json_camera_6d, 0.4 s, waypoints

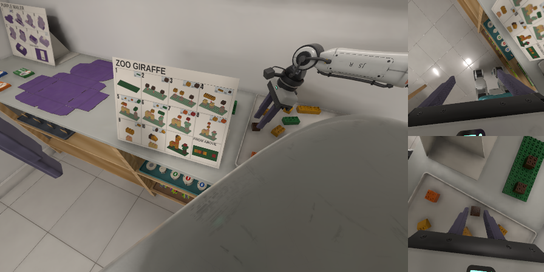R 223 -62 619, -24 60 76, 3 -78 62, 45. L -277 79 198, 0 62 78, 80 -47 37, 128. Base. Head -37 52. Camera 499, 0 -62 -78
{"right": {"position": [0.223, -0.062, 0.619], "rotation": [-0.970, -0.170, -0.174, 0.026, -0.784, 0.620], "gripper": 0.045}, "left": {"position": [-0.277, 0.079, 0.198], "rotation": [-0.603, -0.625, 0.495, 0.797, -0.474, 0.374], "gripper": 0.128}, "base": [0.000, 0.000, 0.000], "head": [-0.648, 0.902]}

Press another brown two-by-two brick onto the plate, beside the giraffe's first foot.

{"right": {"position": [0.223, -0.047, 0.638], "rotation": [-0.970, -0.163, -0.179, 0.017, -0.784, 0.620], "gripper": 0.045}, "left": {"position": [-0.277, 0.079, 0.198], "rotation": [-0.603, -0.625, 0.495, 0.797, -0.474, 0.374], "gripper": 0.128}, "base": [0.000, 0.000, 0.000], "head": [-0.647, 0.901]}
